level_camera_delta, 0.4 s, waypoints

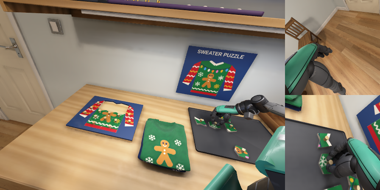R 458 468 472, 0 100 1, -69 -1 72, 6, tips 15 34 124, 24 56 126, 6 55 126, -10 40 66, -22 39 60. L -564 330 -186, 0 100 1, 85 0 -53, 96, tips 15 12 123, 21 -106 124, 4 -106 125, -13 -107 122, -28 -104 102. Base. Head -34 27. Camera 497, 4 55 83, 100 -8 0

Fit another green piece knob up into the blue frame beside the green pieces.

R498473500500500500494t500505499i499498499m500498499r500500497l501500497 L500500500
